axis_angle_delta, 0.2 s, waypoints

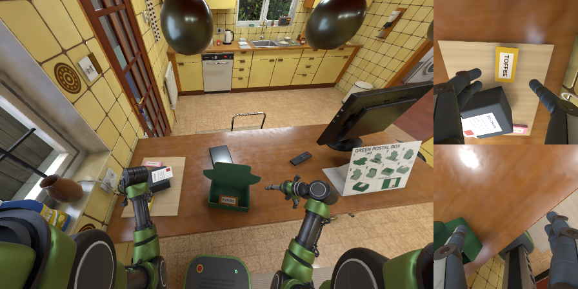R 433 -300 125, 17 0 -99, -49 -87 -9, 126, tips 0 -75 145, 12 74 146, -12 74 147. L 383 414 113, 0 0 -100, -4 100 0, 79, tips 0 49 146, 12 -48 147, -12 -47 147. Base. Camera 112 5 840, 68 4 -74, 6 -100 0

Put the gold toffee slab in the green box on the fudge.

right position: 0.0 0.0 0.0; gripper: 12.5; thumb: 0.0 0.0 0.0; index: 0.0 0.0 0.0; middle: 0.0 0.1 0.0
left position: 0.4 -0.1 -3.1; gripper: 7.3; thumb: 0.0 -0.3 0.0; index: 0.0 0.3 0.0; middle: 0.0 0.2 0.0
base: 0.0 0.0 0.0
